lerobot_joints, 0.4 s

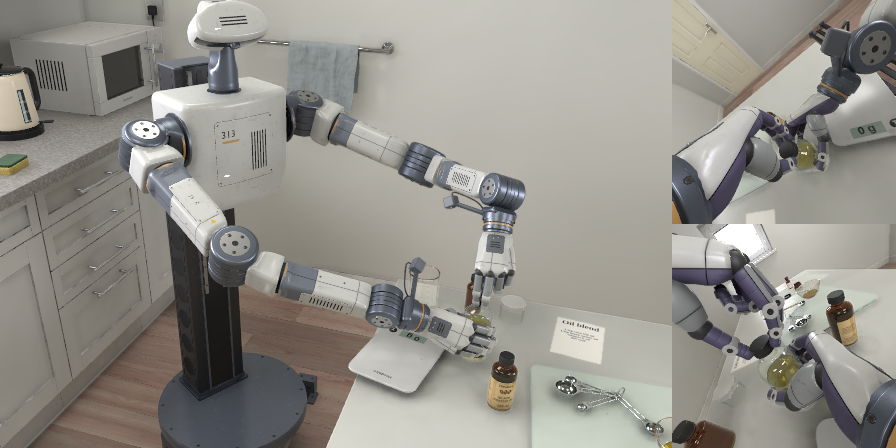R joints 63 -1 -82 42 -84 7 -138, 714 187 70, 3 90 -43, 100 -3 1, 48, tips 16 14 124, 21 75 125, 4 78 125, -13 80 121, -28 75 109. L joints 71 28 -55 57 82 -71 -36, 713 180 144, 0 1 -100, -57 82 1, 21, tips 16 -27 124, 23 -64 126, 6 -63 125, -10 -42 56, -22 -42 51. Torso joints 638. Base. Camera 1339 -782 844, -67 60 -44, 66 75 2
{"right_j1.pos": 62.8, "right_j2.pos": -1.3, "right_j3.pos": -81.9, "right_j4.pos": 42.4, "right_j5.pos": -84.3, "right_j6.pos": 6.7, "right_j7.pos": -137.8, "right_grip.pos": 50, "right_thumb_x.pos": 15.8, "right_thumb_y.pos": 13.9, "right_thumb_z.pos": 124.5, "right_index_x.pos": 20.8, "right_index_y.pos": 75.2, "right_index_z.pos": 125.0, "right_middle_x.pos": 3.7, "right_middle_y.pos": 78.3, "right_middle_z.pos": 124.6, "right_ring_x.pos": -13.0, "right_ring_y.pos": 80.0, "right_ring_z.pos": 121.0, "right_little_x.pos": -27.8, "right_little_y.pos": 74.6, "right_little_z.pos": 109.4, "left_j1.pos": 70.7, "left_j2.pos": 27.7, "left_j3.pos": -54.7, "left_j4.pos": 56.7, "left_j5.pos": 81.8, "left_j6.pos": -70.7, "left_j7.pos": -36.1, "left_grip.pos": 22, "left_thumb_x.pos": 15.6, "left_thumb_y.pos": -27.0, "left_thumb_z.pos": 124.2, "left_index_x.pos": 23.4, "left_index_y.pos": -63.8, "left_index_z.pos": 125.5, "left_middle_x.pos": 6.5, "left_middle_y.pos": -63.1, "left_middle_z.pos": 125.0, "left_ring_x.pos": -10.4, "left_ring_y.pos": -42.4, "left_ring_z.pos": 55.8, "left_little_x.pos": -21.9, "left_little_y.pos": -42.0, "left_little_z.pos": 50.8, "t1.pos": 637.9, "forward.pos": 0.0, "left.pos": 0.0, "turn_left.pos": 0.0}

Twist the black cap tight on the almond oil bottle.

{"right_j1.pos": 60.4, "right_j2.pos": -2.2, "right_j3.pos": -73.6, "right_j4.pos": 40.4, "right_j5.pos": -75.5, "right_j6.pos": 11.9, "right_j7.pos": -154.7, "right_grip.pos": 35, "right_thumb_x.pos": 17.3, "right_thumb_y.pos": 45.5, "right_thumb_z.pos": 116.6, "right_index_x.pos": 20.1, "right_index_y.pos": 59.1, "right_index_z.pos": 121.6, "right_middle_x.pos": 3.9, "right_middle_y.pos": 69.2, "right_middle_z.pos": 123.0, "right_ring_x.pos": -12.7, "right_ring_y.pos": 75.6, "right_ring_z.pos": 120.7, "right_little_x.pos": -27.6, "right_little_y.pos": 74.3, "right_little_z.pos": 109.3, "left_j1.pos": 78.9, "left_j2.pos": 15.7, "left_j3.pos": -53.7, "left_j4.pos": 26.0, "left_j5.pos": 91.8, "left_j6.pos": -86.5, "left_j7.pos": -78.5, "left_grip.pos": 7, "left_thumb_x.pos": 18.3, "left_thumb_y.pos": -56.7, "left_thumb_z.pos": 113.1, "left_index_x.pos": 21.7, "left_index_y.pos": -49.4, "left_index_z.pos": 120.7, "left_middle_x.pos": 5.2, "left_middle_y.pos": -48.4, "left_middle_z.pos": 118.9, "left_ring_x.pos": -10.6, "left_ring_y.pos": -42.6, "left_ring_z.pos": 55.5, "left_little_x.pos": -21.5, "left_little_y.pos": -41.9, "left_little_z.pos": 50.7, "t1.pos": 637.3, "forward.pos": 0.0, "left.pos": -0.1, "turn_left.pos": 0.0}
